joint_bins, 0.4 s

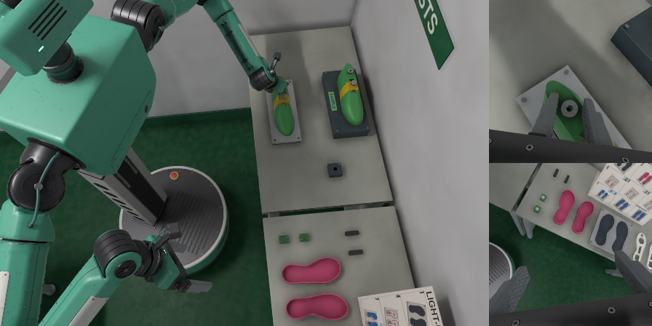R joints 52 71 -33 143 -103 88 2, 442 -274 1327, 49 19 -85, 79 -50 34, 110. L joints -3 64 -38 106 12 -78 -62, 395 549 907, 20 57 -80, 94 -33 0, 31. Torso joints 879. Base. Camera 635 -333 2203, -18 35 -92, 93 35 -5

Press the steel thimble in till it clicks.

128 128 128 128 128 128 128 255 128 128 128 128 128 128 127 0 128 128 128 128
